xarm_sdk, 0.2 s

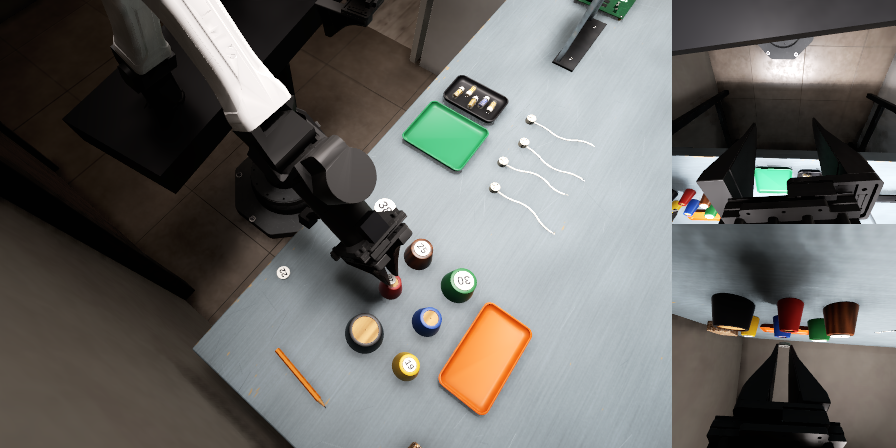R 575 -392 69, 83 -14 -54, 18 98 2, 15. L 265 -10 107, 3 -2 -100, 2 100 -2, 75. Camera 605 -557 611, -23 33 -92, 86 52 -3
right.set_servo_cartesian([575.4, -392.2, 69.1, 178.3, 57.2, 168.2])
right.set_gripper_position(170)
left.set_servo_cartesian([264.6, -9.8, 107.3, -178.9, 1.9, 179.2])
left.set_gripper_position(850)

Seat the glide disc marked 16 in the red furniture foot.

right.set_servo_cartesian([580.1, -388.1, 65.1, 178.4, 57.5, 168.8])
right.set_gripper_position(141)
left.set_servo_cartesian([264.5, -9.8, 107.4, -178.9, 2.0, 179.1])
